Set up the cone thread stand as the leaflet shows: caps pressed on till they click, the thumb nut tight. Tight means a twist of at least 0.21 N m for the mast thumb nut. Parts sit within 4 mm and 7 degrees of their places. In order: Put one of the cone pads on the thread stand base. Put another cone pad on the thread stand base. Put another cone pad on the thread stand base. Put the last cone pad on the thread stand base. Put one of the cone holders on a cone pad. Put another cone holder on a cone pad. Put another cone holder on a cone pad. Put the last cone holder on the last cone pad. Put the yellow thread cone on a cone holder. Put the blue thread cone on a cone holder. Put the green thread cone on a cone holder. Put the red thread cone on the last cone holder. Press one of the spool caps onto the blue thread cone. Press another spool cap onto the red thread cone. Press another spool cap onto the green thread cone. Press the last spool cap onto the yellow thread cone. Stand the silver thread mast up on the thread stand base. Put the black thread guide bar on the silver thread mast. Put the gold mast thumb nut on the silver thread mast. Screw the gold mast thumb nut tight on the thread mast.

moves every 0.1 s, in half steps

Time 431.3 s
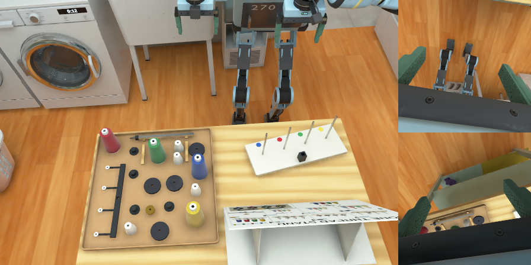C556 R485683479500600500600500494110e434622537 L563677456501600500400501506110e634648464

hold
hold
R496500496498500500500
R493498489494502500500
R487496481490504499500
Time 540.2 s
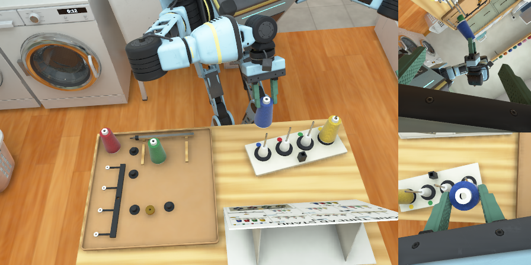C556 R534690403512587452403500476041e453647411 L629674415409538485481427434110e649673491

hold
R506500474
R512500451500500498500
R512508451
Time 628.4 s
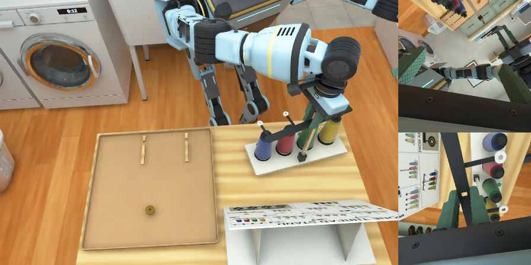C556 R559678377493600497461500592017e499640416 L626674416409538484481427434110e645674492

R566482507498516498500
R552504508500516500500
R536534507498516500500
R518532501498510500500
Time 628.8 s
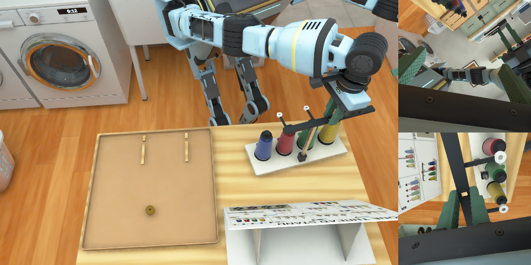C556 R572679379493600498474500597017e515644423 L626674416409538484481427434110e645674492

R504514498
hold
hold
R491510517502500498500
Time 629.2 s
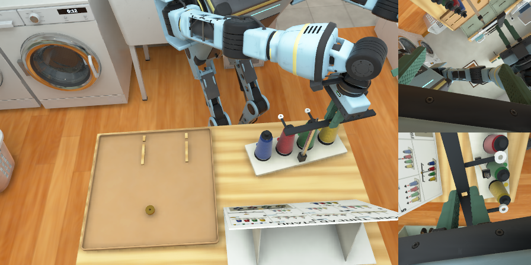C556 R573681379493600498476500597017e515645423 L626674416409538484481427434110e645674492

R481520533504500496500
R477520540506498496500
R479520540506498496500e448488476
R488522527504498498500
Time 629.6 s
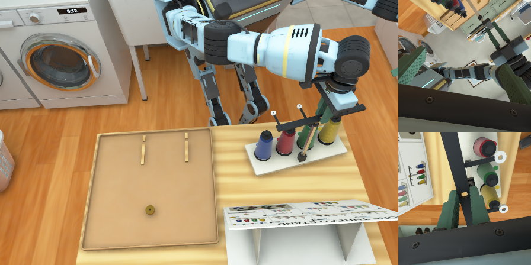C556 R569685387495600501475498597017e501642416 L626674415409538484481427434110e645674491

R495522510
R500524502502500500500
R500526500
R500526500
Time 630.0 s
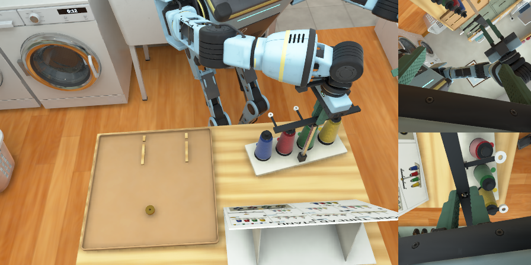C556 R568690389496600502474497597017e499643414 L626674416409538484481427434110e645674492

R500522500
R500514500
hold
hold
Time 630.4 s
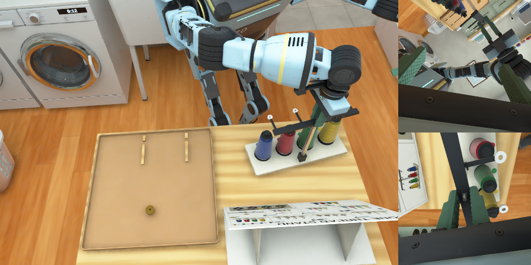C556 R568693389496600502474497597017e499644414 L626674416409538484481427434110e645674492

hold
R500508500500500500519
hold
hold
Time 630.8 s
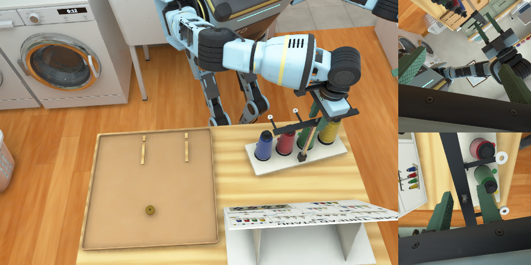C556 R568694389496600502474497597036e499645414 L626674416409538484481427434110e645674492

hold
R500484500
R500458498
R492436497498496502510
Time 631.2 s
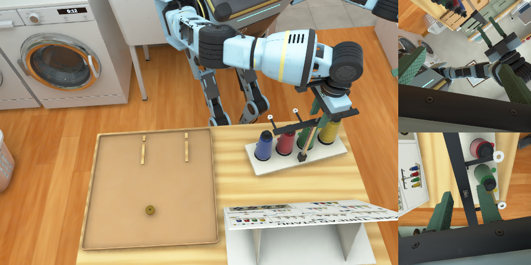C556 R568688388496600502474497597036e499643414 L626674415409538484481427434110e645674492

R477430492496486504500
R453450482494478504500
R426492472498474502500
R408526469502474500500
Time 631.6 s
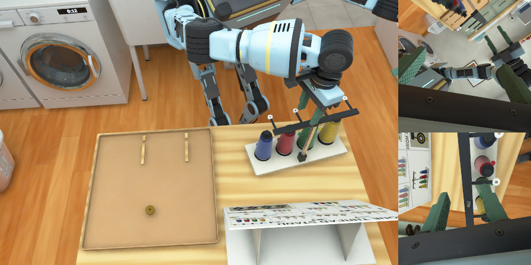C556 R556681384494600498459500591046e491638414 L626674416409538484482427434110e645674492

R400538466502474500500
R402536466502474500500
R404534468502474500500
R404534468502474500500
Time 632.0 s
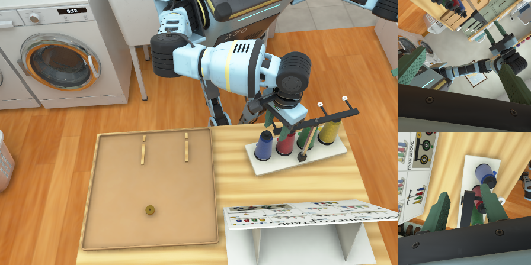C556 R535689377496600497442500581046e469643408 L626674416409538484482427434110e645674492

R404534466502474500500e414520497
R404534466504474500500
R404534468504472500500
R402534468502472500500
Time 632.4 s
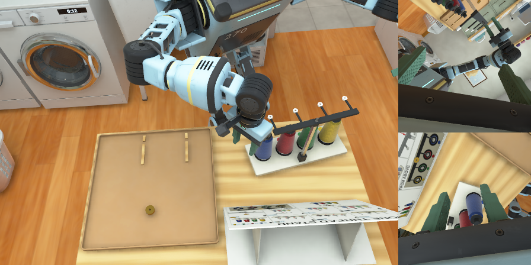C556 R514697370497600498426499567046e451648408 L626674416409538484481427434110e645674492

R404534468502474498500
R404534468502474498500
R402534466502474500500
R404534466502474500500e442524520
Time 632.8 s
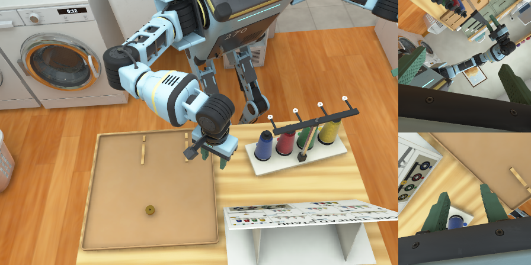C556 R492704363498600498414499552046e436655411 L626674416409538484481427434110e645674492

R406534469502474500500e448516522
R404534466500474500500
R404532466500474500500
R402534468502472500500
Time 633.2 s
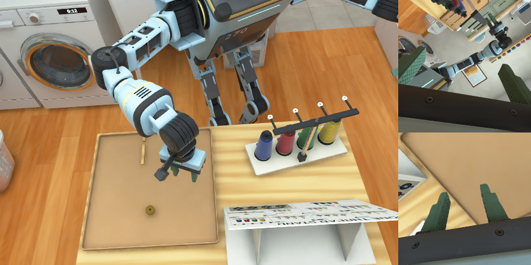C556 R471711356499600498406500534046e425660416 L626674416409538484481427434110e645674492

R402534468502472500500
R404536466502474500500
R406538467500472500500
R414550471500470500500
